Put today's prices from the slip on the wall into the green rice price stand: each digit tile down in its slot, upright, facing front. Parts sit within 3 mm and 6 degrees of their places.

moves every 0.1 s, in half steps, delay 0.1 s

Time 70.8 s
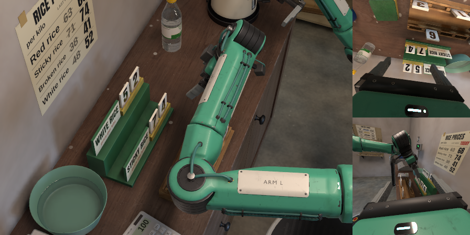C552 R561752534440506421422473557110e652819565 L515776492456588519461500408110e510748397

hold
hold
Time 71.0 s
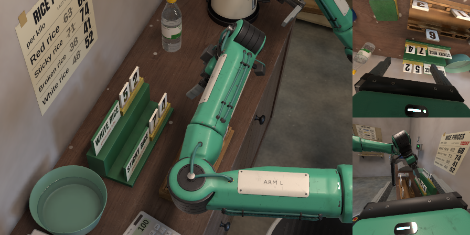C552 R561752534440506421422473557110e652819565 L515776492456588519461500408110e510748397

hold
hold
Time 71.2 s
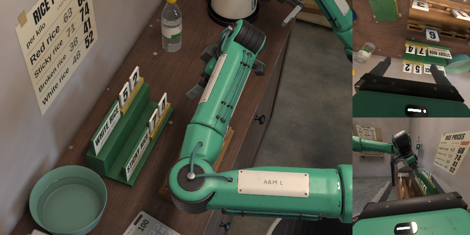C552 R561752534440506421422473557110e652819565 L515776492456588519461500408110e510748397

done
